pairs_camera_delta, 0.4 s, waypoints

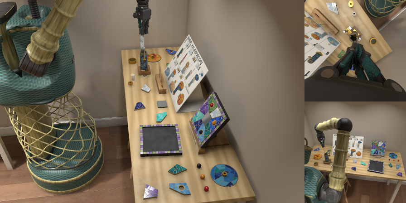R -52 -429 1734, 1 79 62, -61 -49 63, 2. Camera 1808, 0 -78 -62

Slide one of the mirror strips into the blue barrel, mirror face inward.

position x=+0 y=+50 z=+40 rotation rx=-0.2 ry=+0.1 rz=+0.0 grip=-2
